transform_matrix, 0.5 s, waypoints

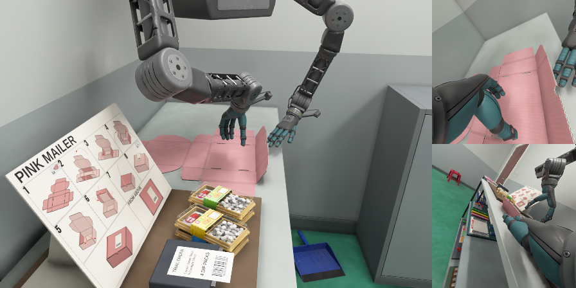R -114 -264 798, -1 27 -96, -7 96 27, 30, tips 55 104 74, 27 143 96, 4 153 102, -18 145 98. L -48 -35 892, -12 4 -99, -92 38 12, 77, tips 15 -1 125, 21 -92 126, 4 -92 125, -12 -93 122. Base. Camera -717 851 1358, 60 -69 -40, -75 -66 1
right matrix: -0.998 -0.067 -0.008 -0.114 -0.067 0.960 0.272 -0.264 -0.010 0.272 -0.962 0.798; gripper: 0.030; thumb: 0.055 0.104 0.074; index: 0.027 0.143 0.096; middle: 0.004 0.153 0.102; ring: -0.018 0.145 0.098
left matrix: -0.383 -0.916 -0.119 -0.048 -0.924 0.382 0.036 -0.035 0.012 0.124 -0.992 0.892; gripper: 0.077; thumb: 0.015 -0.001 0.125; index: 0.021 -0.092 0.126; middle: 0.004 -0.092 0.125; ring: -0.012 -0.093 0.122
base: 0.000 0.000 0.000

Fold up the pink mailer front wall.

right matrix: -0.998 -0.067 -0.008 -0.114 -0.067 0.960 0.273 -0.265 -0.011 0.272 -0.962 0.798; gripper: 0.029; thumb: 0.056 0.104 0.074
left matrix: -0.033 -0.990 -0.136 -0.089 -0.999 0.033 -0.003 -0.058 0.007 0.136 -0.991 0.906; gripper: 0.074; index: 0.021 -0.091 0.126; ring: -0.013 -0.092 0.122
